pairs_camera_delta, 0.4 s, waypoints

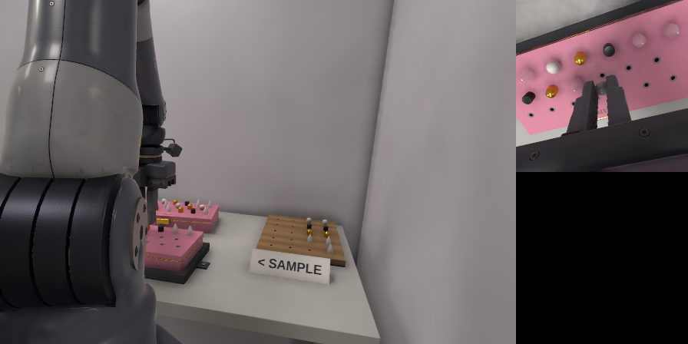R -236 95 606, -6 98 20, 98 10 -15, 13. Base. Camera 1174, 6 -98 -19

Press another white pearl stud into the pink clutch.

position x=-2 y=+17 z=+4 grip=-12 | base forward=+0 left=+0 turn_left=+0.0
